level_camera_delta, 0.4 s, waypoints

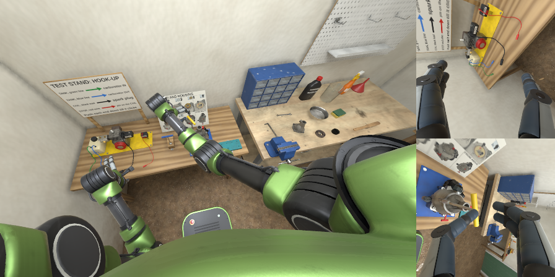R -135 645 566, 57 60 57, 42 -80 42, 25, tips 0 -22 145, 12 21 146, -12 21 146. L -456 687 235, -46 65 61, 39 76 -51, 126, tips 0 75 145, 12 -74 147, -12 -74 147. Base. Head -12 58. Camera 1833, 0 85 53, 100 0 0

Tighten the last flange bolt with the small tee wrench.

R513492484500412499499t500500500i500500500m500499500 L501500500500501500500 B500500500
